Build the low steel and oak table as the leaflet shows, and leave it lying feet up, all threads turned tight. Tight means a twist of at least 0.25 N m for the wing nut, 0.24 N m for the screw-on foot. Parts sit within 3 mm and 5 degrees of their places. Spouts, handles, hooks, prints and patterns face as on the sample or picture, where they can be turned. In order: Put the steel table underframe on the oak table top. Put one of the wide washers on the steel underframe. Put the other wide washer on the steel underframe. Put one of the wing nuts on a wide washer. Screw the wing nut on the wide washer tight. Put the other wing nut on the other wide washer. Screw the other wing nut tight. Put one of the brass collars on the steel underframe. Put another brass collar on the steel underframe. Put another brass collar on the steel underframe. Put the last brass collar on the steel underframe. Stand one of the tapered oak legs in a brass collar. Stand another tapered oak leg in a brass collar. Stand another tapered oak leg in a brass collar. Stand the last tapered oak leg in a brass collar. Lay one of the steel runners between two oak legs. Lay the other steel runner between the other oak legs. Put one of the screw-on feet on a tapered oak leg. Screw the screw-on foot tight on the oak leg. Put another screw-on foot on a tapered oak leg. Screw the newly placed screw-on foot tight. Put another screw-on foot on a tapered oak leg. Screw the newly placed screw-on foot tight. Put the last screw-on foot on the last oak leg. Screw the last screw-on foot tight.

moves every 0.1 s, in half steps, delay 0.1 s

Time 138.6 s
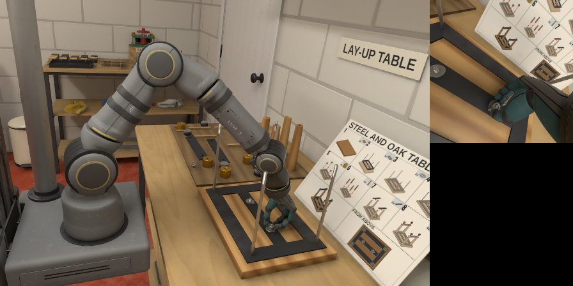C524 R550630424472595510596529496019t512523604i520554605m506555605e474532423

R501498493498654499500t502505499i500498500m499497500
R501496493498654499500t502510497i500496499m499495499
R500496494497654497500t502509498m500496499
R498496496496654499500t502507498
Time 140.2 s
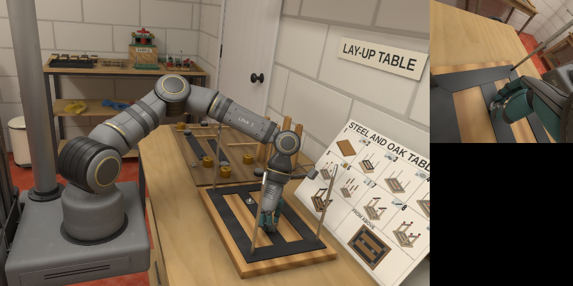C524 R550630423525596515437528427016t511525604i520553605m505555606e479558452

R504476498500402500500t500499500i500501500m500501500
R507466498500364500500i500502500m500502500
R506464500500346500500t500497500i500504500m500503500e445420472
R506474502499338502500m500502500
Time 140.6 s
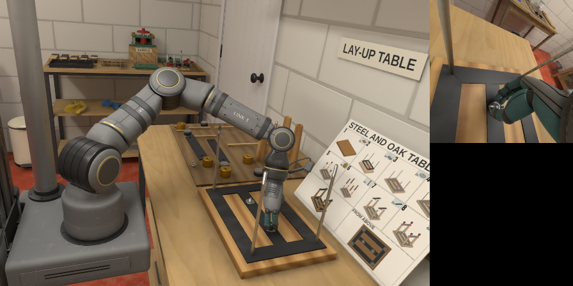C524 R551626423515596526480528406018t512524604i520554605m505556606e472549450

R505486504499336502500
R505494504500336500500t501499500
R503498505500336500500
R503498505500334497500
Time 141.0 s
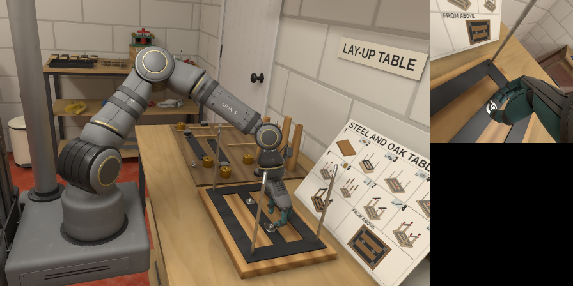C524 R551624424489595528559529425022t512522604i520557605m505558606e469536437

R502496507500334497500t501502501i500497500m500497500
R500494506500334497500t501503500i500498500m500497499
R500494506500336497500t501512497i499494498m500493497
R499494504503334497500t500503499i500499499m500498499
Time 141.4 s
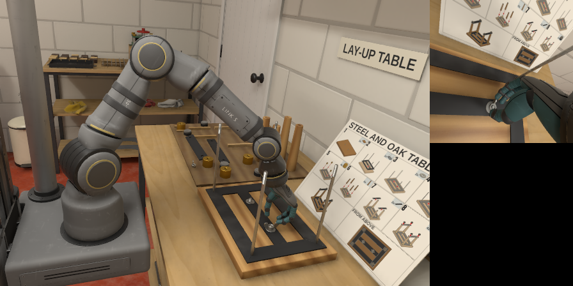C524 R550624425471595508596529499018t513524604i520555605m505555605e473530420

R499496504504334498500t501509498i500495499m500495499e549520447
R497498503503334500500t499495501i501502501m500502501
R495500503504336501500t500501500i500500501m500499500
R494506500503346500500t499494502i500503501m500503501
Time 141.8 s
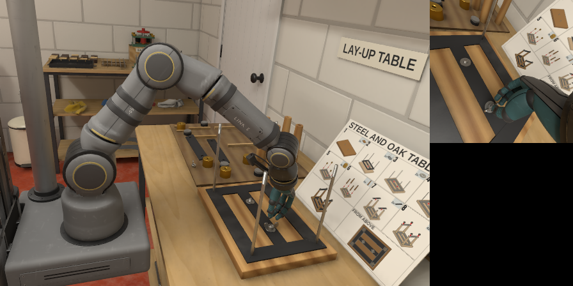C524 R550624425476595483561529574010t513529603i520552605m505552604e481534413

R494514498503366500500
R497524497502422501500
R500532500502488501500
R503532500500558500500
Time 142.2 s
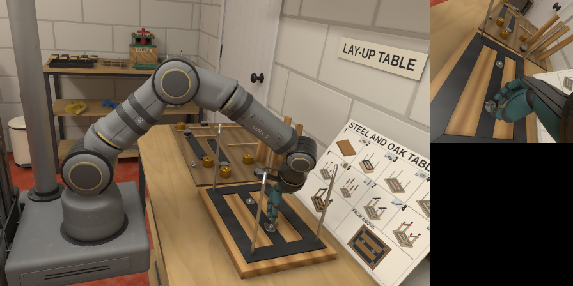C524 R549626424490596473505528596016t512525605i520554605m505554605e487539411

R506524500500606500500
R507514498500636500500
R505506497500648500500
R507502495501652498500e452470541
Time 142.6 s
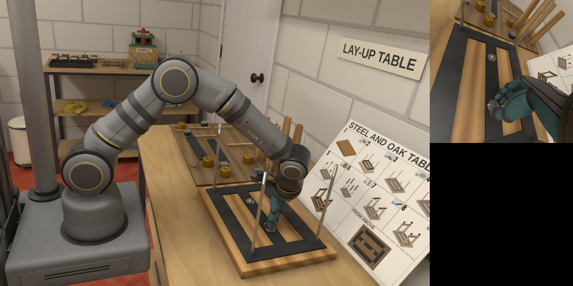C524 R550630425477596481553528580017t512525605i520554605m505554605e482535413

R505500494501652498500
R505500494501654498500
R504500493500654500500t502500500m500499500
R504500493498654499500
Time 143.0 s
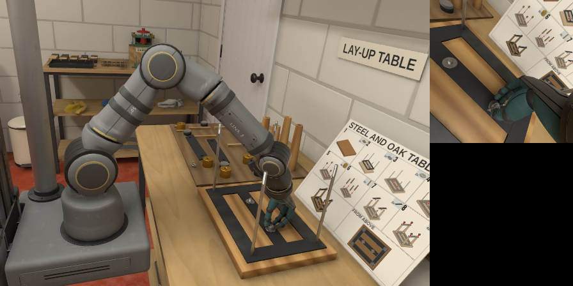C524 R550630425471595504595528516018t511524605i520554605m505555605e476532422

R501500493498654499500
R501498493498654499500e470554632
R500496494497654497500t503501499
R500494494497654497500m500498500
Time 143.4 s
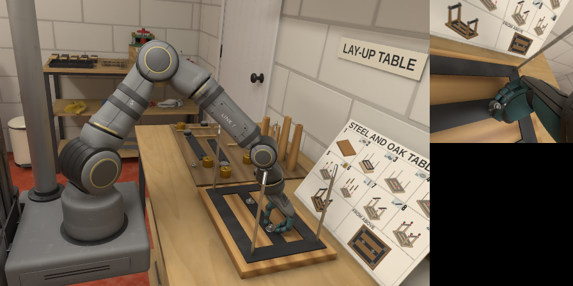C524 R551631424483595525575529441018t512524605i520554605m505555605e471539440

R498496496496654499500t503502499
R497496497497654500500
R496498499497654500500m500499500
R494498500499654502500t504503500m500501500
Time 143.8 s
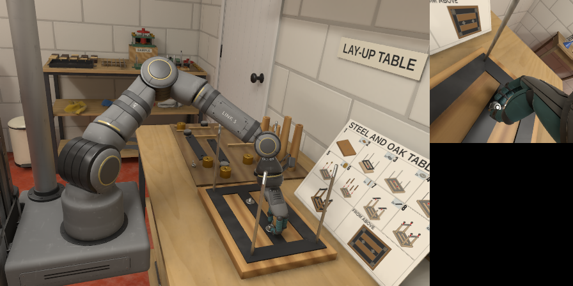C524 R551630423507595529508528404018t512523604i520554605m505553605e472552453

R494500500499646502500
R496500499499608502500
R497502497499564502500
Rt505502500m499498499
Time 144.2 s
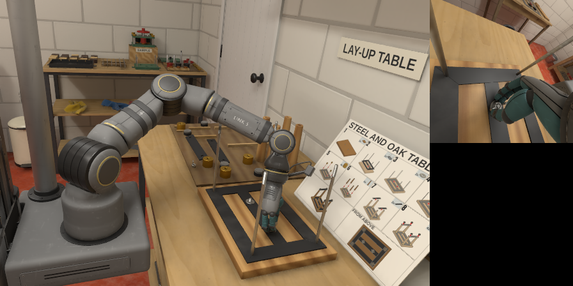C524 R551630423525595517443528423018t511524604i520554605m506556606e478559454

R498502499500510503500t506503500m499497499
hold
Rt507503500
R501500498502492501500t507500500i500503500m499500499
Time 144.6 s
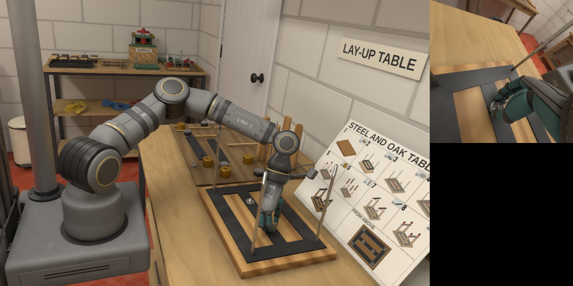C524 R551630423525596515438528427018t511524605i520554605m506556606e479560453

R504488498502452501500t507499500e481484505
R507476498502404501500t507499500e461460503
R507464498500366500500t507499500m500500499
R506462500500346500500t502499500
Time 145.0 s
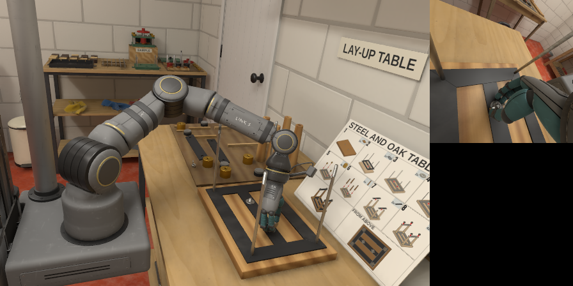C524 R551628423519596522461528412021t517523605i520557605m505556605e474555454

R504472501500338500500t497499500m501501501
R505486504497336500500t495499500
R505496504498334499500
R503500505498334499500
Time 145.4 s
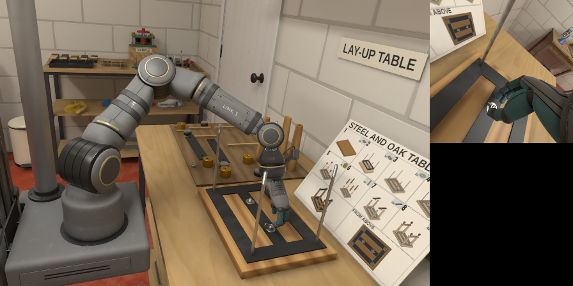C524 R551624424496595529541529413022t515522605i520557605m506557605e468541445

R503498505498334499500
R502496507500336497500t499503500i500497500m500497500
R502494507500336497500t500506499m500497499e529470391
R500492506501336498500t499502500i500498500
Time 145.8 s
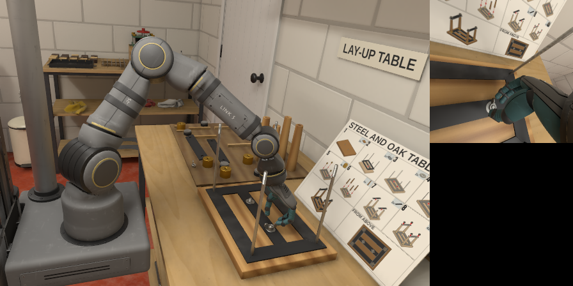C524 R550625425474595515593529478020t513523605i520556605m506556606e471531426

R499494504501334498500t500506498i500497499m500496498
R497496503503334500500t499499500i500499500m499500500
R497498503503334500500t500499500m500500501
R496500502503336500500e556536474
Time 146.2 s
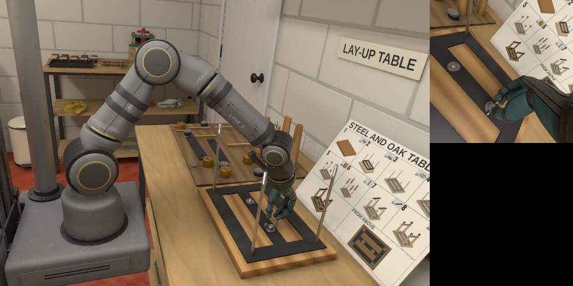C524 R550624425472595489576529558014t513527604i520553605m505553604e478533416

R494506500503344500500
R493514499504364501500
R497526497503422500500
R500534497502486501500
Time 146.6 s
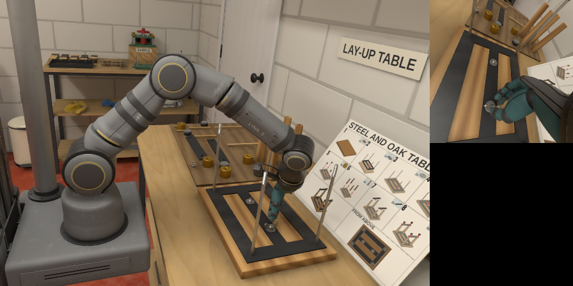C524 R550625424488596473510528595016t513525604i520554605m506554606e486539413

R503530500500544500500
R503524500500578500500
R504512498500594500500
R504506498500602500500
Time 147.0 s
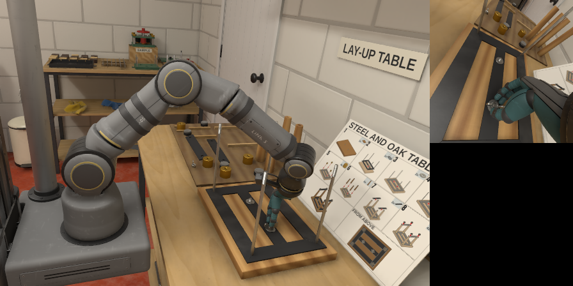C524 R550630424483596476528528592016t513525604i520554605m506554606e485538414

R504502498500604500500
R504502498500606500500
R503502497500600500500e467482530
R503502497501594498500m499499499
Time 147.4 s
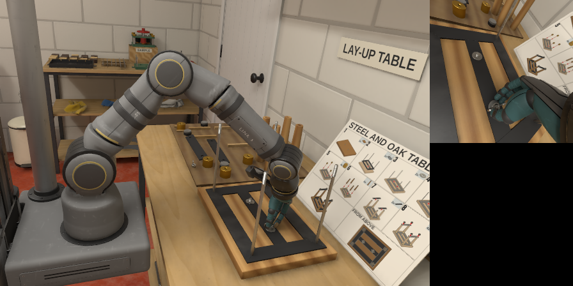C524 R550630425473596488572528563018t511523604i520554605m506555606e480534417

R501502498501582498500
R501502498500572500500t505502500
R501502498500550500500
Rt508503500m498497499
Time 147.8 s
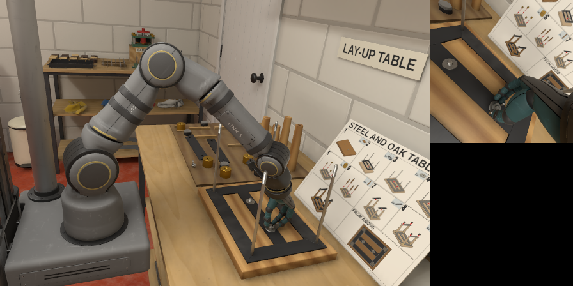C524 R550630425471596502592528526019t508523604i520554605m506556605e477533421

hold
Rt510503500
Rt511504500m499496499
Rt511504500
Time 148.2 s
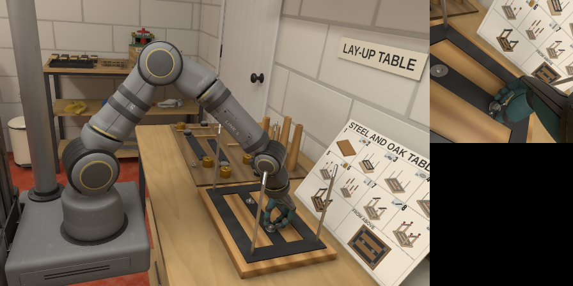C524 R550630425472596504594527519019t508523604i520554605m505556605e476533422

Rt512505500
Rt512505500
R499502502499504502500t513505500m499496499
R500502500499522502500m499495499
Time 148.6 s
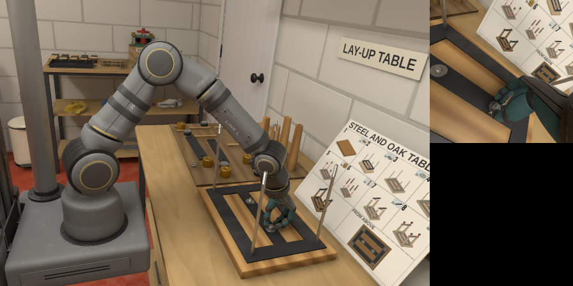C524 R550630425472596504594527519019t510523605i520554605m505555605e476533422

R502502501499544502500t513506499
R503502500500560500500t513506499
R502502501500570500500
R503502500500572500500t514507498
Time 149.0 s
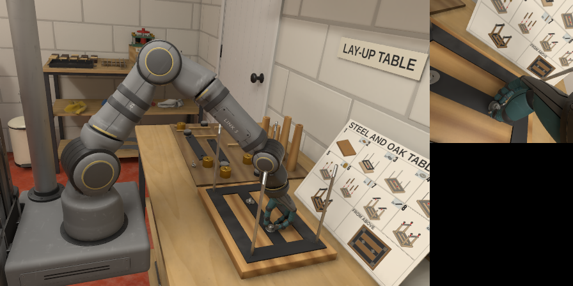C524 R550630425473596510596528498019t510523605i520554605m505555606e474533426

R502502501497570500500t515507498m499494498
R502502501497552500500t516508498
R500502503497532500500t517509497
Rt519509497
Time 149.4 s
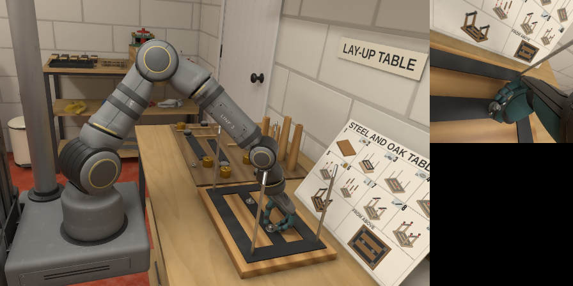C524 R551630425478596518590527467020t508522605i520554605m506555606e472535433

Rt520510497m498493498
Rt521510497
Rm498493497
R502502504500504503500t522511496m498492497
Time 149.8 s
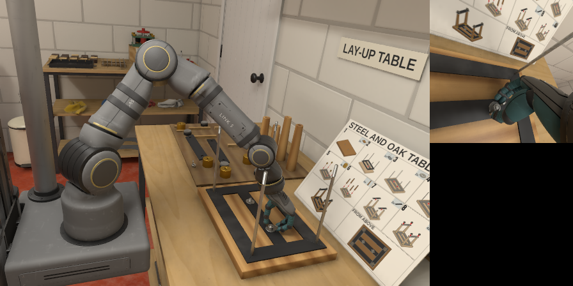C524 R551630425479596519589527463020t508523604i520554605m506556606e472535433

R502502501500518503500t523511496
R502502501500534503500t523512496
R502502501499548502500t524512496e492528553
R503502503499554502500t524513495m498492497
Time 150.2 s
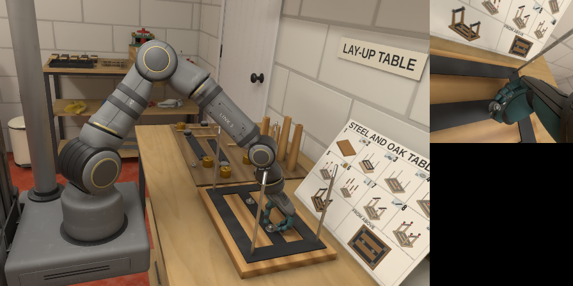C524 R551630424480596521585527456019t509523604i520554605m506555606e471536436

R503502503499556502500m498491497
R503502503499554502500t525514495m497491496
R503502503499542502500t526514494
Rt527515494m497490496
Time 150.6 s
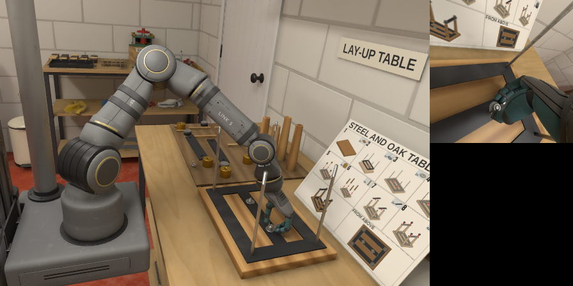C524 R551630424487596526570527434020t508522604i520554605m506556606e470541443

Rm498490496
Rt527516494
Rm498489496
Rt527517494
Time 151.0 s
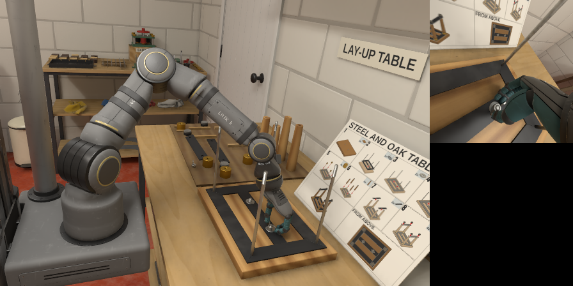C524 R551630424489596526566527430019t507523604i520554605m505556606e470541444

R503502503500508503500
R503502503500526503500t527518494m498488496
R502502501500546503500m498488495
R502502501499544502500t528518493
Rt529519493m498487495
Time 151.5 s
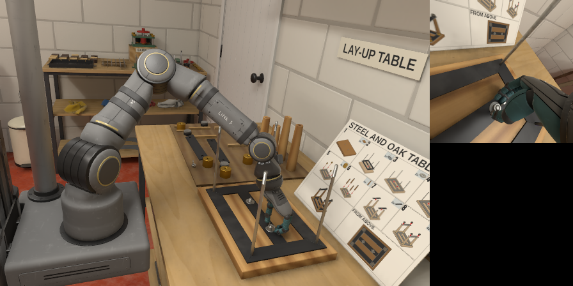C524 R551630424492596528557527423019t507523604i520554605m505556606e470544447

Rt529519492
R503502503500510503500
Rt529520492m498486494
hold
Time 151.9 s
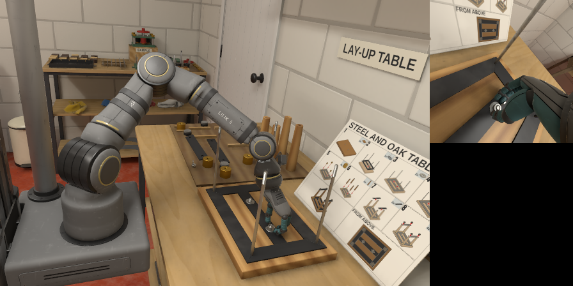C524 R551630424495596528552527419019t506523604i520554605m505556606e469545448

R503502503499504504500t529518492i500502500m498488494
R503504503499486504500t529514493i500506500m498491495
R503504505499466504500m498492495
R503502505500448503500t529513493m498493495
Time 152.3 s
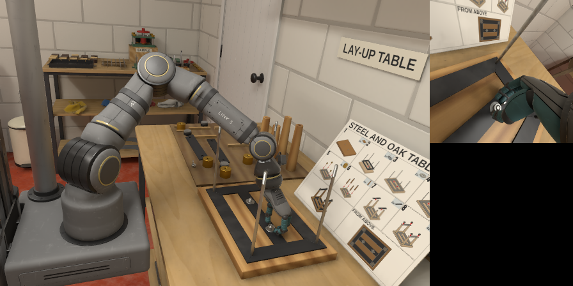C524 R551630424492596528557527422021t508523604i520558605m505556605e470543447

R505500504500438503500
R505492504499434502500t525512494m498494497
R506482505499434502500t522511494
R506466505500436500500t520510495m498496498
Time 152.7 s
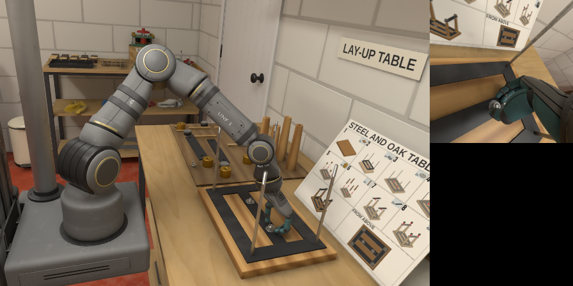C524 R550630424482596523580527446021t516524603i520560605m504556604e471537438

R507452504500440500500t518508495
R504458501500454500500t509504497m500496498
R501474498t488491504m501503502
Rt482488505m502506503
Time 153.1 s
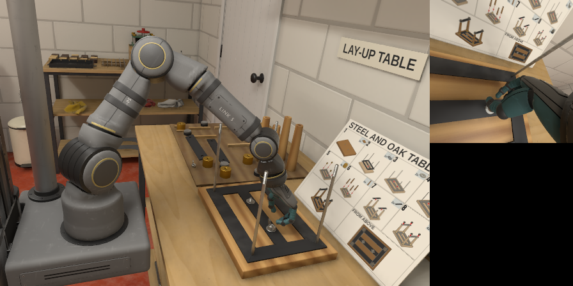C524 R551624424477596517591527470014t530530600i520560605m503553602e470532431

R500496500t483490504m502506503
Rt490494502
hold
R500498500t498497500i500502500m500503500
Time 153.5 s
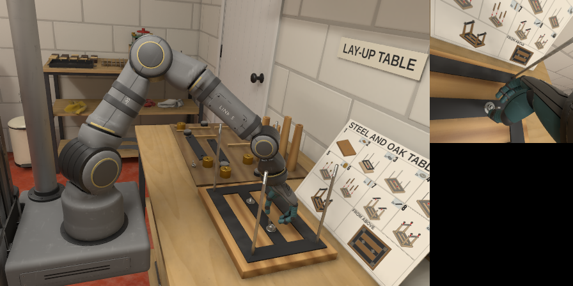C524 R551623424477596517592527471027t514519604i520560605m505559605e470532430

R503484500500494500500t499492500i500508500m500509500
R505470497498486499500
R511464496498474499500e494492485
R514466493497462497500
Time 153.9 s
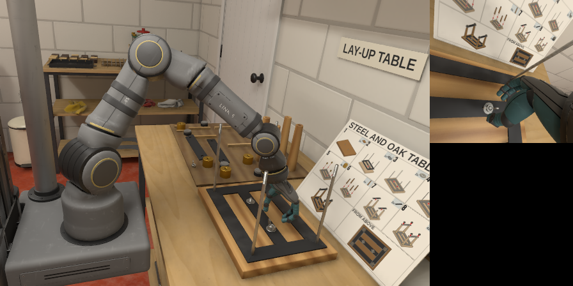C524 R551620424476596515593527476042t513512605i520567605m505567605e469531429

R515470494498454496500
R517472496498448496500
R513474500498448496500
R508474509498448496500
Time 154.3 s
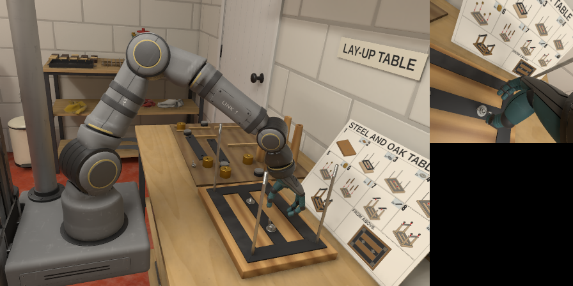C524 R554616423475597507597525501044t513511604i520567605m505568605e470530424

R498472524500448494500
R486470538501448496500
R476468553501450496500
R467464567501450496500
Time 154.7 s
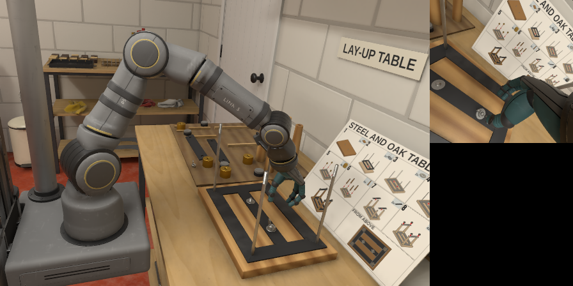C524 R552611428477597500593522528044t513511604i520567605m505568605e468528421

R457462579501450496500
R451460589501448496500
R443460599501448496500
R440458606502448494500
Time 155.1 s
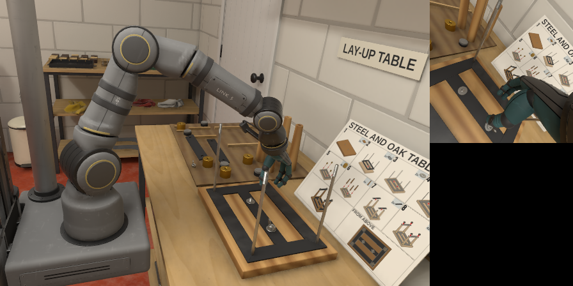C524 R545605441480598494583520553044t513511604i520567605m505568605e462525419

R436456613504448495500
R432456618504448495500
R428456623503450497500
R427456624503450497500
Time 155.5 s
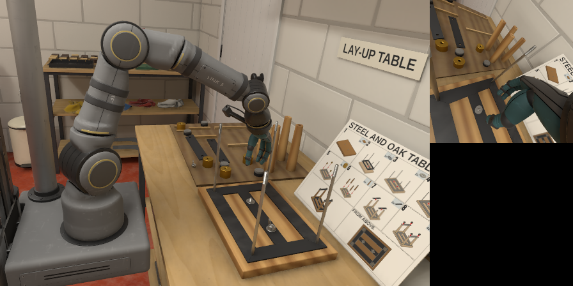C524 R535599459485598491565517574044t513511604i520567605m505568605e457524417

R425458623503450497500
R427462621504450498500
R429470615505450497500
R431476610505450497500
